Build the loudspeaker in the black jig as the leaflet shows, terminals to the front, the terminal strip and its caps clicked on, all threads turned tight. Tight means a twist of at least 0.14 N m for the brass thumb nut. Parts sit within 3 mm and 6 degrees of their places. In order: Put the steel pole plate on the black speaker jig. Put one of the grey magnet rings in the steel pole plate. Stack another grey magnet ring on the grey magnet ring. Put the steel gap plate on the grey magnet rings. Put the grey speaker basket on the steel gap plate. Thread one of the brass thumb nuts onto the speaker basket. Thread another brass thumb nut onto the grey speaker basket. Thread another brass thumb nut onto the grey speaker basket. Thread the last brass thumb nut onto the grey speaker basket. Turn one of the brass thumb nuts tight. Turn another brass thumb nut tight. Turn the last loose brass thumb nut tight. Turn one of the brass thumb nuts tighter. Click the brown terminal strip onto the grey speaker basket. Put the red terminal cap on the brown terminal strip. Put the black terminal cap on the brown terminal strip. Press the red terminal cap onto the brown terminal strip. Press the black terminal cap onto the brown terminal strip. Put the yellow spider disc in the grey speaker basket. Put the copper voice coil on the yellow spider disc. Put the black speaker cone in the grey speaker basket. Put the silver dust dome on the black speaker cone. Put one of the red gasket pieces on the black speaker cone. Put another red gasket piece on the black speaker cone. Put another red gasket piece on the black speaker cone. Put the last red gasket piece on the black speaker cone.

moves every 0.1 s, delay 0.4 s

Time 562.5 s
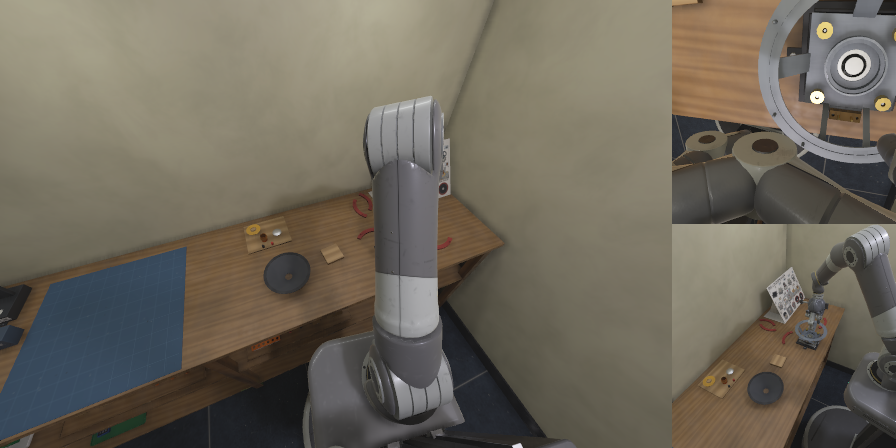C549 R556669383484597483592520532089t500468668i530446561m500580680r470445558e524542328

Rm500481500
Rm500481499
Rm500481498
Rm500481497
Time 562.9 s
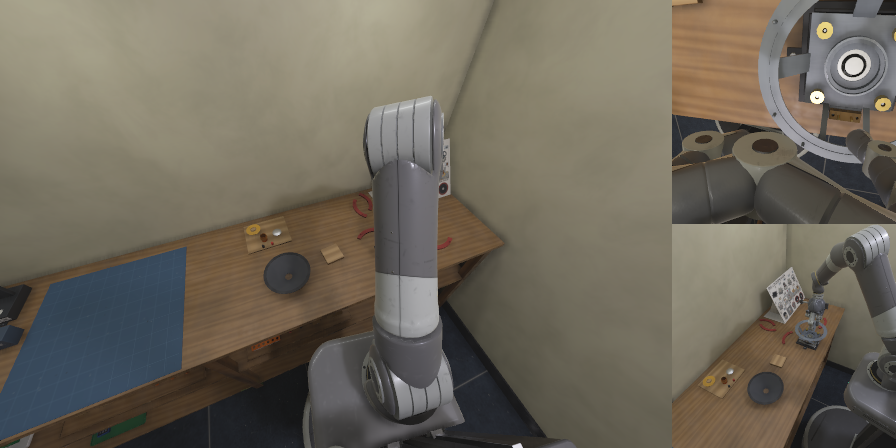C549 R556669383484597483592520532062t500467668i530446561m500552684r470445558e524542328

Rm500482496
Rm500482495
Rm500482494
R495501501500502500500m500483493
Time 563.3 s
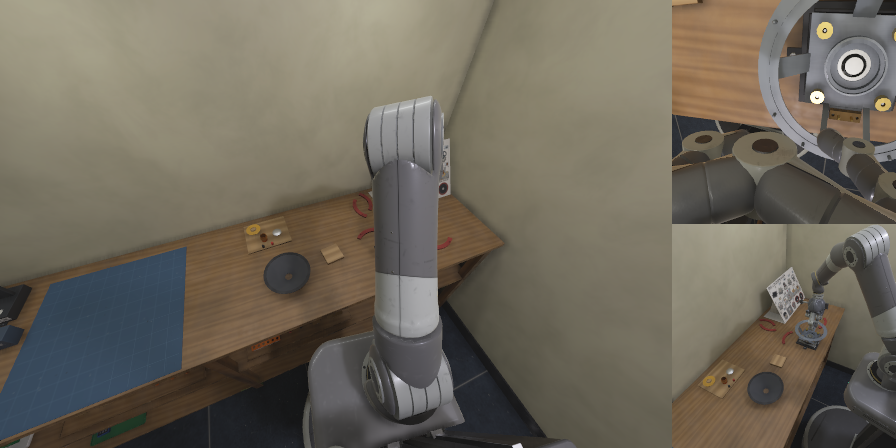C549 R556669383484597483592520532041t500467668i530446561m500531682r470445558e524542328

R484504503499505500500m500484493
R471506505498509500500m500488493e484504503
R459508507497513500500m500492495
R452510508497515500500m500496497
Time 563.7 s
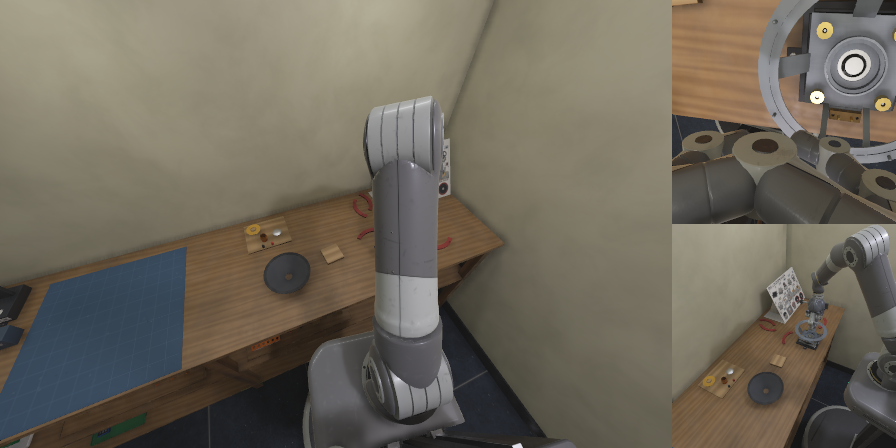C549 R555669383484597483593521531018t500467668i530446561m500509675r470445558e523542328

R451511508497515500500
R451510508497516500500
R450510508497516500500
R450510509497516501500
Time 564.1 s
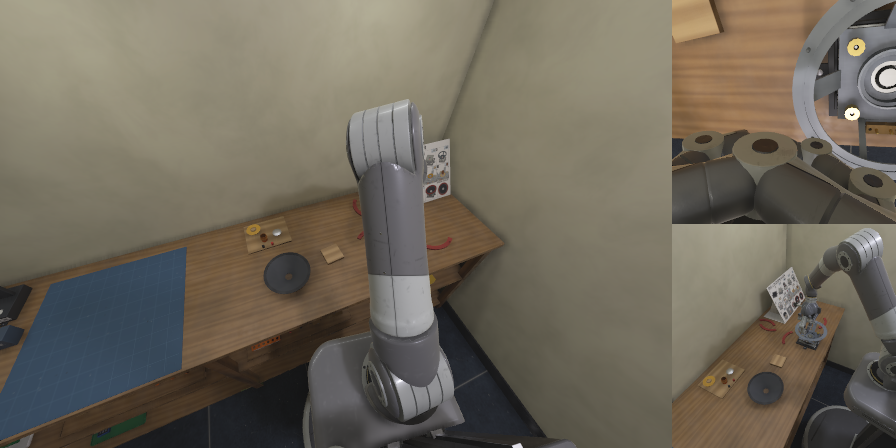C549 R536673386481597482597521510006t500467668i530446561m500497668r470445558e515544330

R450511509496515501500
R451510509496515500500
R451510508496516500500
R450510508496516501500
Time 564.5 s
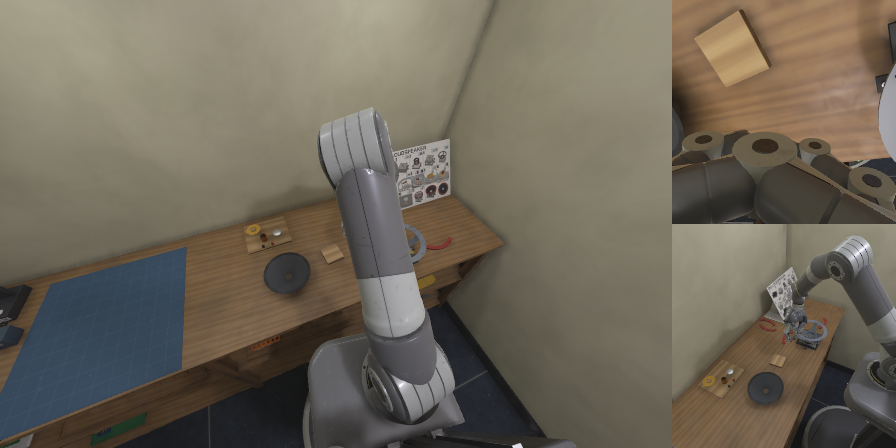C549 R517677390477596482597521488006t500467668i530446561m500496668r470445558e505548331

R451511508496515501500
R451511509496515500500e474517500
R451510509496515500500e474518499
R450510508496515500500e476518500
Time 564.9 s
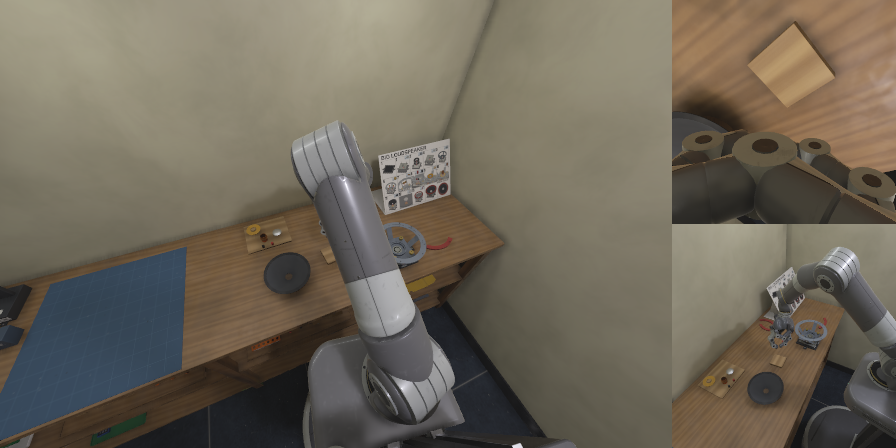C549 R494682394473594481591519464006t500467668i530446561m500496668r470445558e494554332

R451510508495515501500e478519500
R451510509495515501500
R451511509495515500500
R451510509495516500500
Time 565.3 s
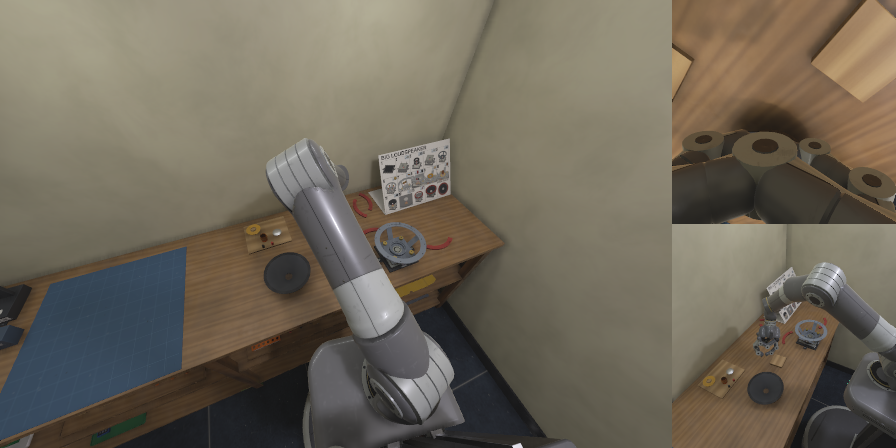C549 R472686397469593481581515443006t500467668i530446561m500496668r470445558e483562332

R451510509495516500500
R452512509495515501500
R455516508495514501500
R463520507496511501500
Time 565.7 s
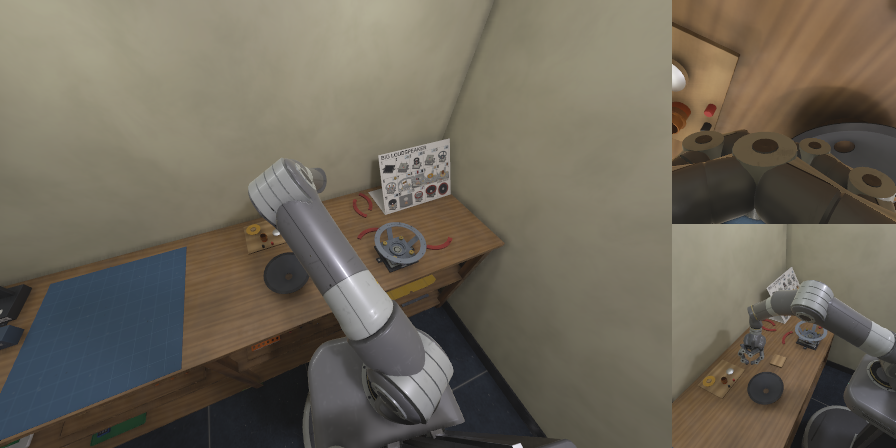C549 R448691402465592481563508423006t500467668i530446561m500496668r470445558e474572333

R479522504498506501500
R493519502500503501500
R500509501
R501502500
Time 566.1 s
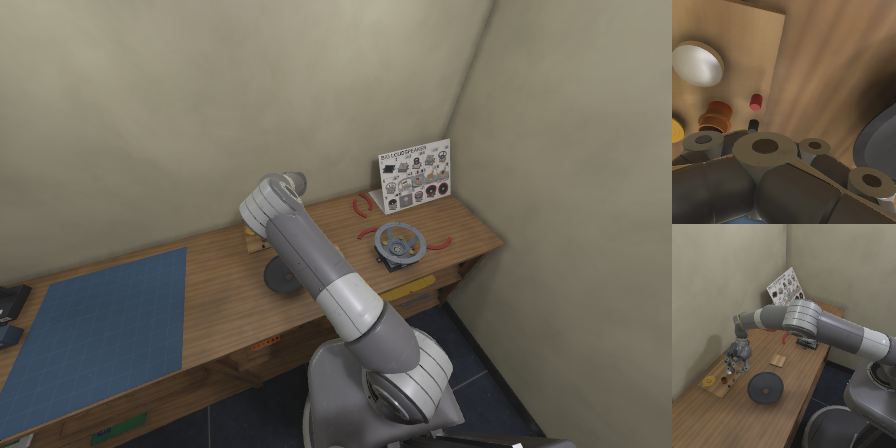C549 R431698405462590480549501413006t500467668i530446561m500496668r470445558e467584334

hold
hold
R501505500499499499500t500499499
R501510500497498498500
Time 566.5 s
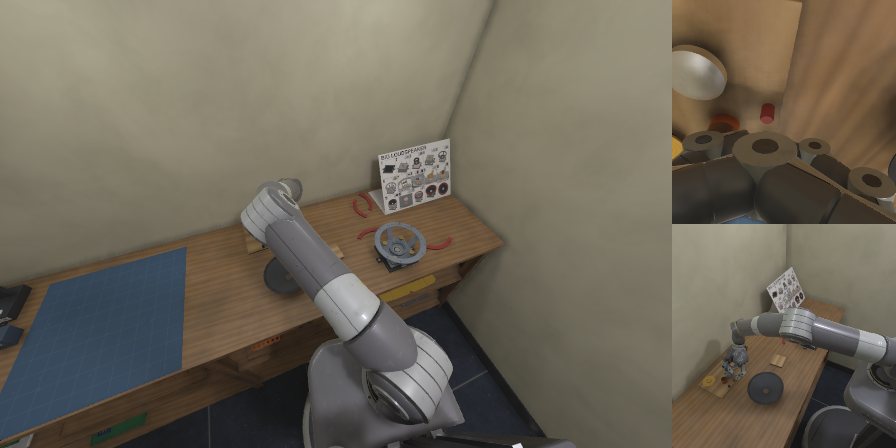C549 R429703405460590481546502411006t500467668i530446561m500496668r470445558e466588335

R501511500
R501508500t500500499
R500504501t500501499
hold
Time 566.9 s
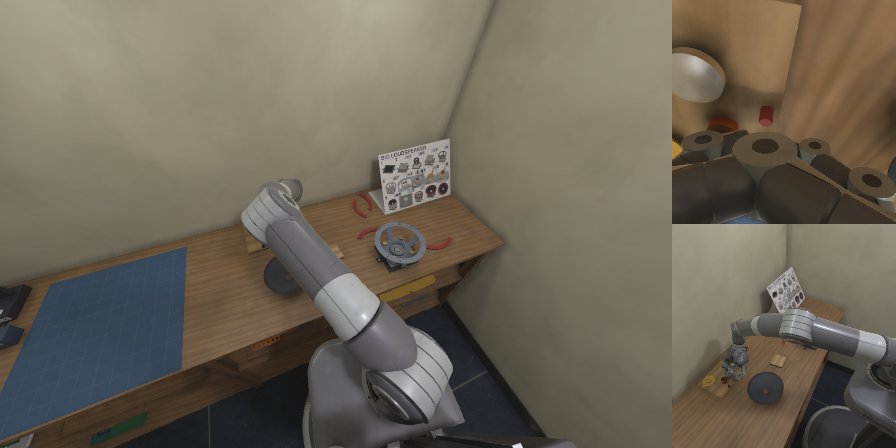C549 R429705405462590479548499412006t500466668i530446561m500496668r470445558e466591337

R500501501t500501499
Rt500501499
R500500500t500501499
hold
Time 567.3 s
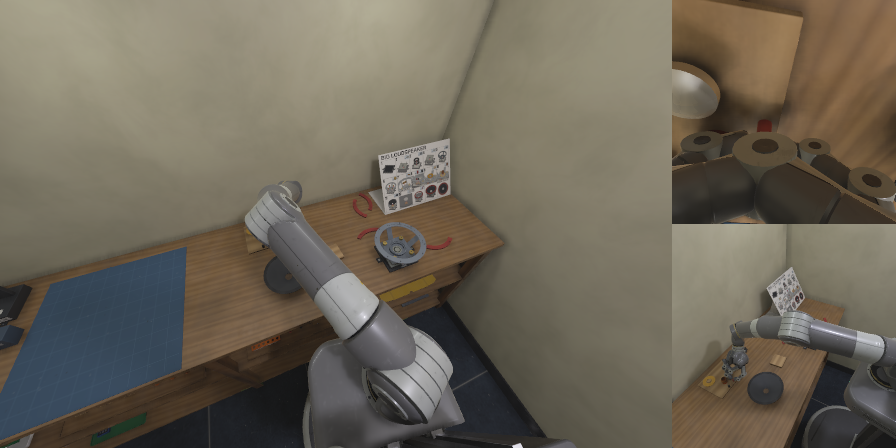C549 R429707405462590478548499412006t500467667i530446561m500496668r470445558e466593337

Rt500505499
Rt500503501
hold
Rt500503501
Rt500503501
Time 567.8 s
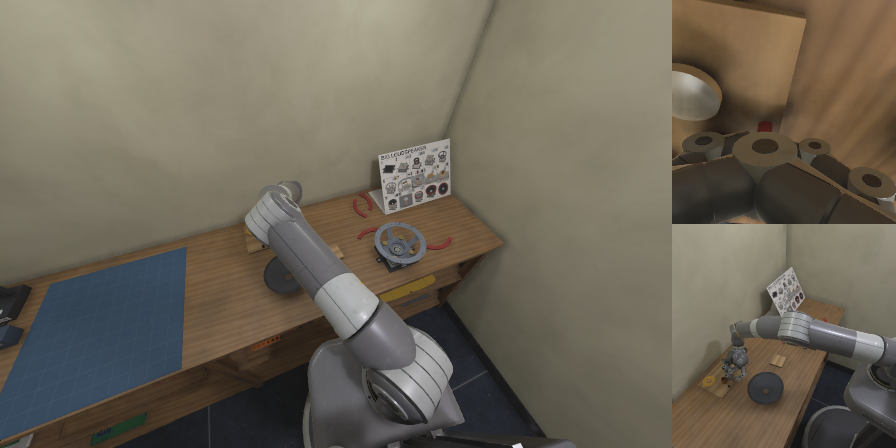C549 R429708405462590478548499412003t500470665i530446561m500496668r470445558e466593338

Rt500503501
Rt500503501m500499499
Rt500502502
hold
Rt500501502m500498498
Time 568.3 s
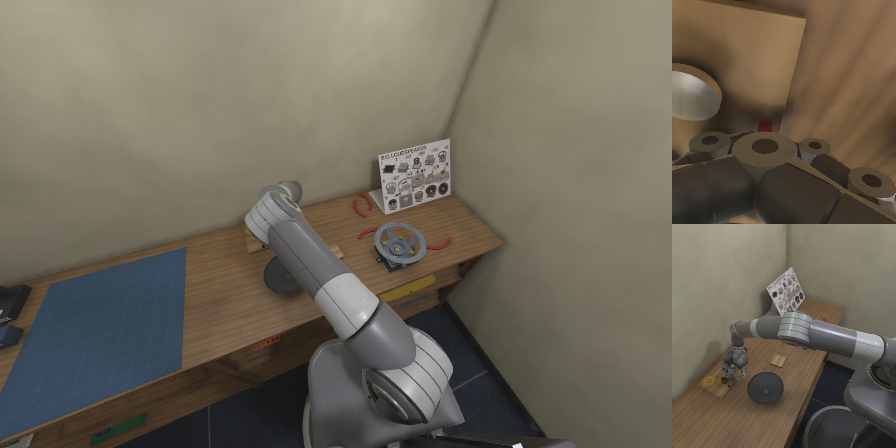C549 R429707405462590478548499412001t500473667i530446561m500497668r470445558e466593338

Rt500501502m500497498
Rt500501502
Rt500501502m500499500
hold
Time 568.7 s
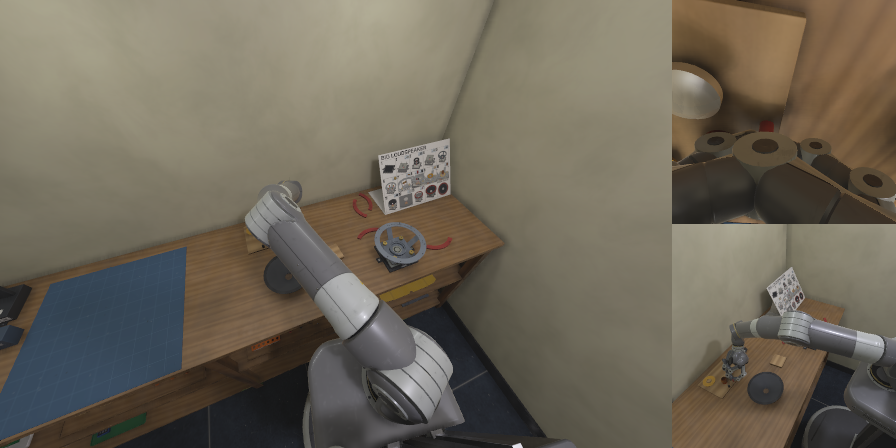C549 R429707405462590478548499412000t500474669i530446561m500497667r470445558e466593338

R500502499
R500499499t500500501m500499500
R500496499
R500492499m500499499
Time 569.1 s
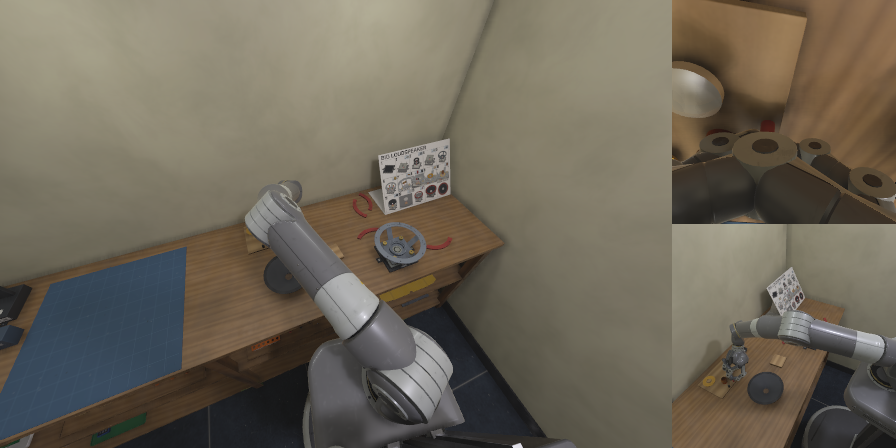C549 R429707406462590478548499412000t500476671i530446561m500497668r470445558e466592338

R500491500
R500494500
hold
hold
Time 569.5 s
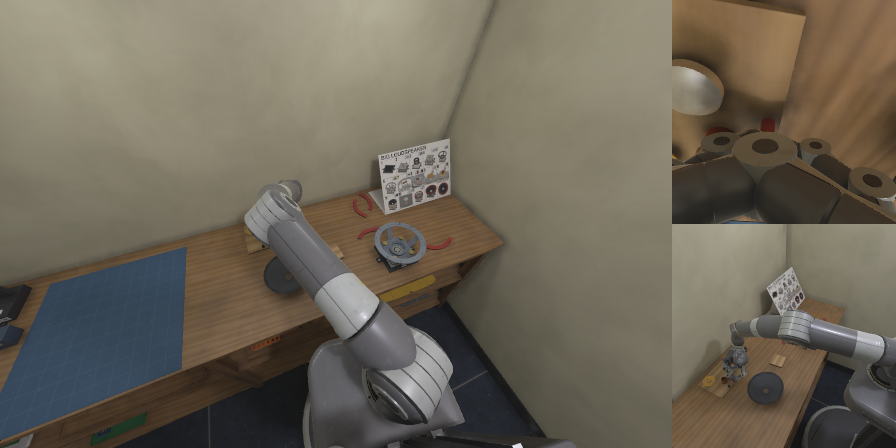C549 R429706405462590478548499412000t500475671i530446561m500497668r470445558e466591337

Rt500494502
Rt500495501
hold
Rt500496500
